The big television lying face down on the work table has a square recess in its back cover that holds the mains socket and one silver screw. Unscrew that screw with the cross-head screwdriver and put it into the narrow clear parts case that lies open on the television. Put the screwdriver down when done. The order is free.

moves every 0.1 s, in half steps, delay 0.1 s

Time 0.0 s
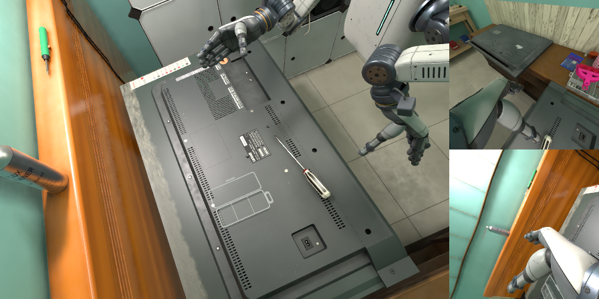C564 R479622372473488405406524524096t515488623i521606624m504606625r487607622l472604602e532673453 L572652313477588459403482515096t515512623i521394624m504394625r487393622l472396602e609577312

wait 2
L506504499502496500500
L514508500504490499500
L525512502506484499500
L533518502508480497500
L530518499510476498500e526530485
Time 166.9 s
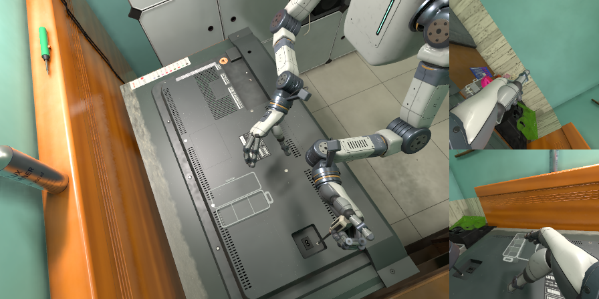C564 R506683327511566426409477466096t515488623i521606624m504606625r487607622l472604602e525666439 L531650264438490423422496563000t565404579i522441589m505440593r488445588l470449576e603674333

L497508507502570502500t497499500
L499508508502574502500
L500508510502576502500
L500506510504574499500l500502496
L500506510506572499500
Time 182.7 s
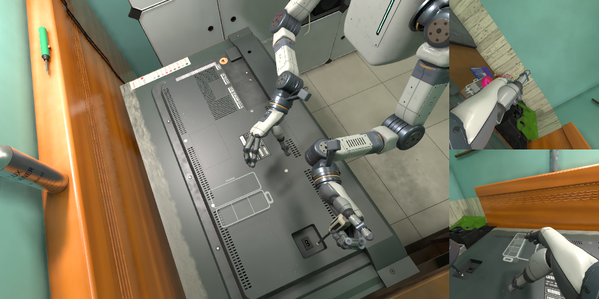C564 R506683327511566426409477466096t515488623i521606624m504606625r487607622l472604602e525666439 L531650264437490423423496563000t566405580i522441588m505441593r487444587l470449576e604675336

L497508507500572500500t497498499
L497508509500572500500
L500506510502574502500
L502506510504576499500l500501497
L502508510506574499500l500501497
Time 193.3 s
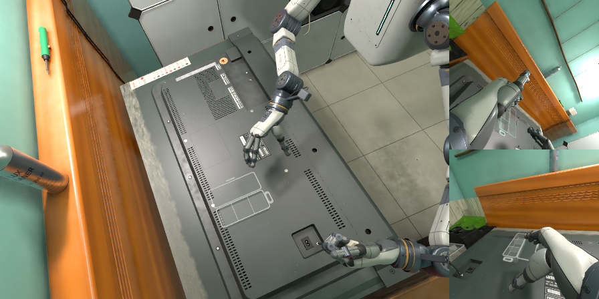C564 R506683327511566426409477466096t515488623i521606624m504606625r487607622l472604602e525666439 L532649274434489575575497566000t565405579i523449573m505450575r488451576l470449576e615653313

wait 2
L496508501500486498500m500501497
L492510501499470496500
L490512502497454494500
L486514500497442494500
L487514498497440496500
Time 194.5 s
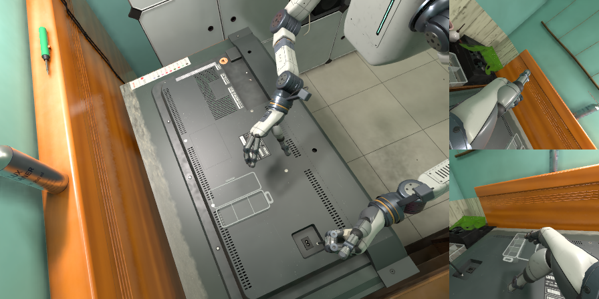C564 R506683327511566426409477466096t515488623i521606624m504606625r487607622l472604602e525666439 L526649271401494514515497599000t566405579i522451573m505452574r488454574l471450576e635652321

L492508487500448498500i500500497r500500497l500501499e468516491
L493510481499438496500i500500496m500500496r500500498e441546502
L494510475499424496500r500500498
L493510473501422496500i500499496m500499496r500500497l500501498
L496510474501426496500i500499496m500499496r500500497
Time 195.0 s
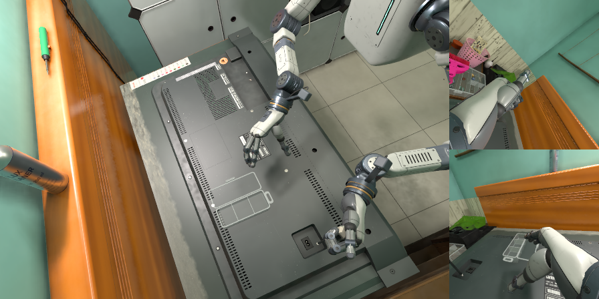C564 R506683327511566426409477466096t515488623i521606624m504606625r487607622l472604602e525666439 L524650264410497456456498590000t566405579i522456571m505457571r488457572l471452575e617661319

L500510478502436498500i500498495m500498495r500500497
L503508481502450498500i501497495m500497495r500499497
L502508489500468500500m500498495r500499497
L501506496500484500500i500497495m500498495r500499497
Li500497495r500499497l500501499
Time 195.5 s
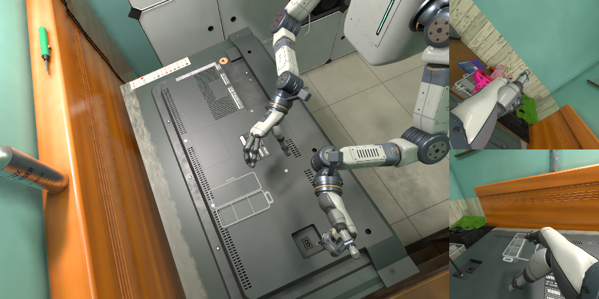C564 R505683327511566426409477466096t515488623i521606624m504606625r487607622l472604602e525666439 L525651258435500424424498565000t565405579i522459568m505460566r489460568l471452574e599667324

Lm500498495
L502506500i500497495r500499497
L502504500l500501499
L500502500500498502500m500497495r499499497
L500498500500500502500i500497495
L502496500m500497495r500499497l500501499
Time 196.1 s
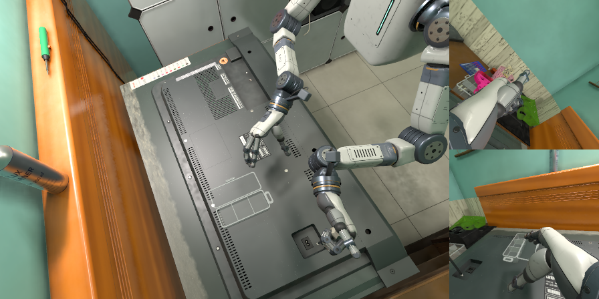C564 R506683326511566426409477466096t515488623i521606624m504606625r487607622l472604602e525666439 L525651258436500424424498564000t565405579i522460567m505462564r489461566l471453573e599667324

L502496500
Lm500497495r500499497
Li501497495r500499497l500501499
hold
Lm500497495r500499497
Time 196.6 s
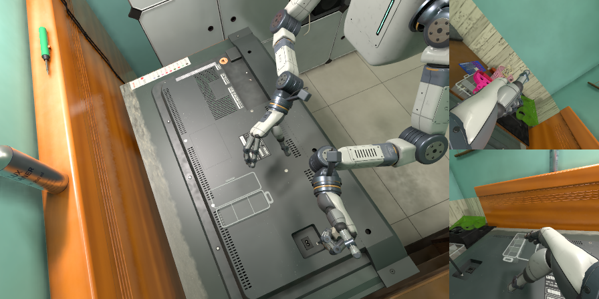C564 R505683326511566426409477466096t515488623i521606624m504606625r487607622l472604602e525666439 L525651258435499424424498565000t565405579i522461566m505462564r488462565l471454573e599667324

L500500500502500500500i500499499m500499499r500499499l500500498
hold
L498498500
L498496498i500496494m500497494r500499496
L498494498m500497495
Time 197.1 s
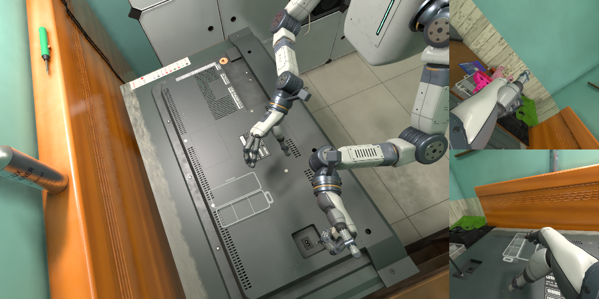C564 R505683326511566426409477466096t515488623i521606624m504606625r487607622l472604602e525666439 L525650258435500424424498565000t565405580i522461567m505463564r489462566l471454572e599667324

L500492498r500499497
L500492498
L498490498
L498488498
L500484498e498492490
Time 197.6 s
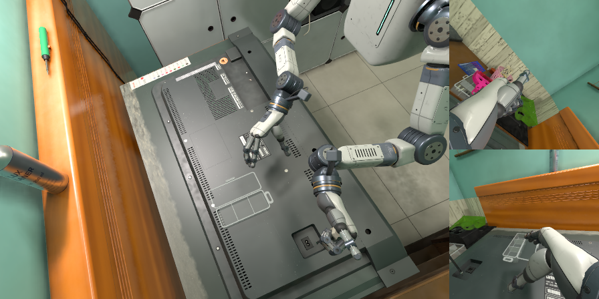C564 R505683326511566426409477466096t515488623i521606624m504606625r487607622l472604602e525666439 L524648258435500424424498565000t565405580i522461566m505463563r489462565l471454572e598667323

L500480498
L498476500i500499500m500499500r500499500
L500472500i500499499r500499499
L500476500r500499499
L500480500i500499499
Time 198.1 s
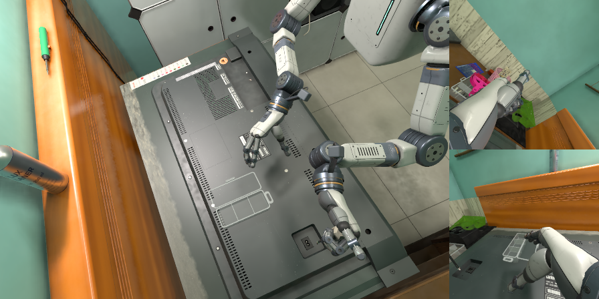C564 R506683326511566426409477466096t515488623i521606624m504606625r487607622l472604602e525666439 L524642257435500424424498565000t565405580i522461567m505463565r489462566l471454572e597665321

L500486500i501496493m500497494r500499496
hold
L500498500
Lm500497495
hold
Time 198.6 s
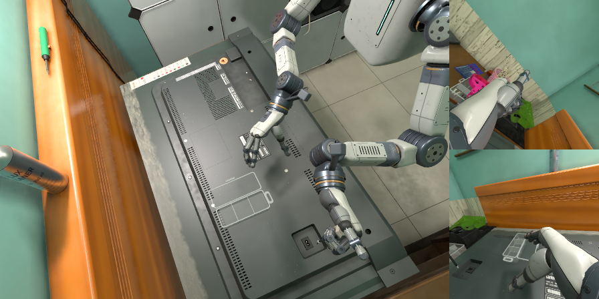C564 R505683326511566426409477466096t515488623i521606624m504606625r487607622l472604602e525666439 L524640257435500424424498565000t565405580i522461566m505463563r489463565l471454572e597664321

Lr500499496
hold
Lm500497495
hold
hold
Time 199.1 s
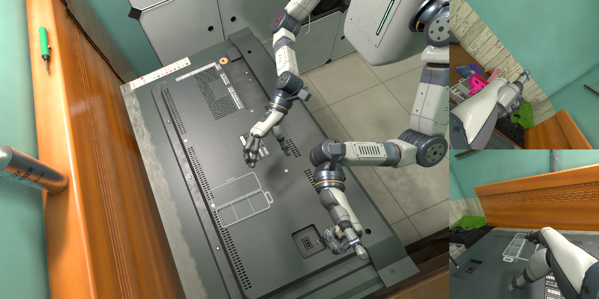C564 R505683326511566426409477466096t515488623i521606624m504606625r487607622l472604602e525666439 L524640257435500424424498565000t565405580i522461565m505463562r489463564l471454572e597664321

hold
hold
hold
hold
hold
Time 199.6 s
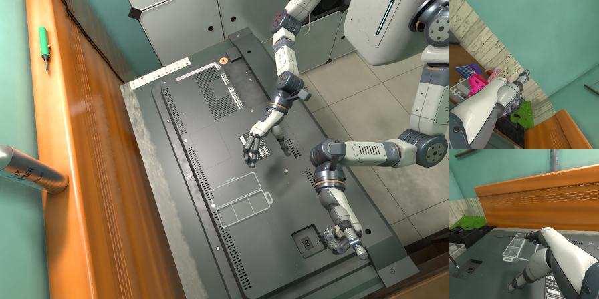C564 R505683326511566426409477466096t515488623i521606624m504606625r487607622l472604602e525666439 L524640257435500424424498565000t565405580i522461565m505463562r489463564l471454572e597664321

hold
hold
hold
hold
hold
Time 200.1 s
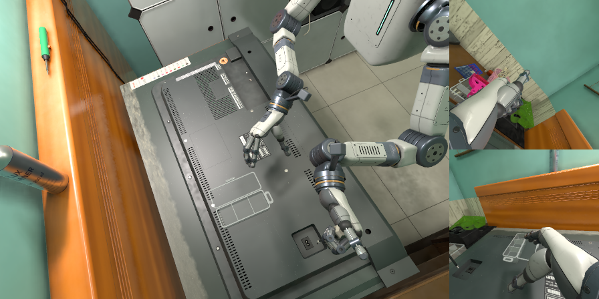C564 R505683326511566426409477466096t515488623i521606624m504606625r487607622l472604602e525666439 L524640257435500424424498565000t565405580i522461565m505463562r489463564l471454572e597664321

hold
hold
hold
hold
hold
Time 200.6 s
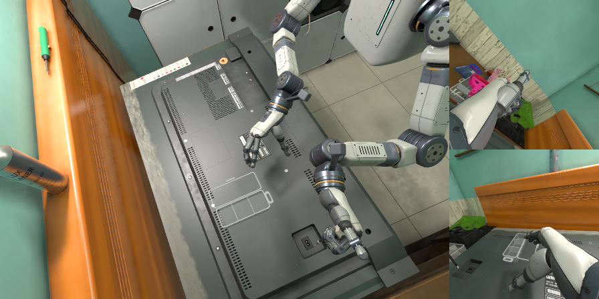C564 R505683326511566426409477466096t515488623i521606624m504606625r487607622l472604602e525666439 L524640257435500424424498565000t565405580i522461565m505463562r489463564l471454572e597664321

hold
hold
hold
hold
hold
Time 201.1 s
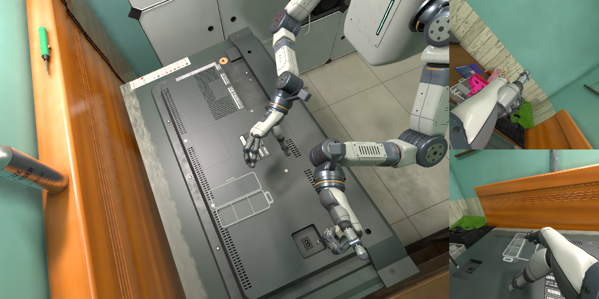C564 R505683326511566426409477466096t515488623i521606624m504606625r487607622l472604602e525666439 L524640257435500424424498565000t565405580i522461565m505463562r489463564l471454572e597664321

hold
hold
hold
hold
hold
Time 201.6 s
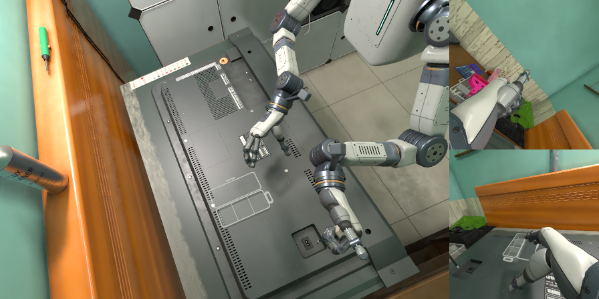C564 R505683326511566426409477466096t515488623i521606624m504606625r487607622l472604602e525666439 L524640257435500424424498565000t565405580i522461565m505463562r489463564l471454572e597664321

hold
hold
hold
hold
hold
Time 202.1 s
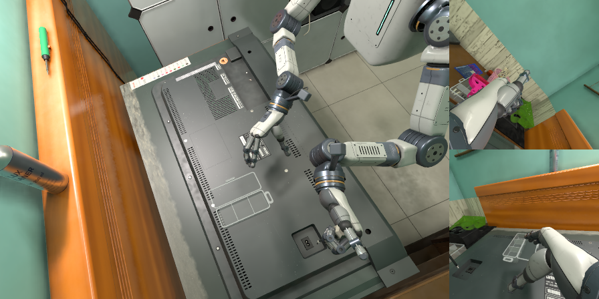C564 R505683326511566426409477466096t515488623i521606624m504606625r487607622l472604602e525666439 L524640257435500424424498565000t565405580i522461565m505463562r489463564l471454572e597664321

hold
hold
hold
hold
hold
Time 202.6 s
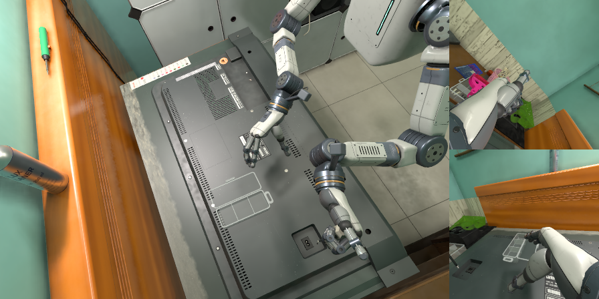C564 R505683326511566426409477466096t515488623i521606624m504606625r487607622l472604602e525666439 L524640257435500424424498565000t565405580i522461565m505463562r489463564l471454572e597664321

hold
hold
hold
hold
hold
